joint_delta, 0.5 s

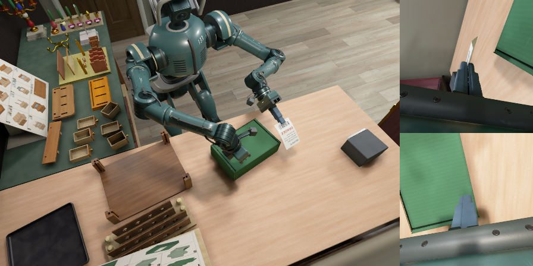R joints 103 20 -106 56 122 -70 -59, 622 -88 135, 10 37 -92, 99 -1 11, 0. L joints 62 36 -61 113 13 -79 -27, 597 135 167, 91 -1 -41, -41 1 -91, 0. Torso joints 319. Base. Camera 939 -449 968, -50 28 -82, 55 83 -5

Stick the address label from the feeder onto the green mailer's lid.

R500501500503498501503501 L509320432529400296564501 B500500500
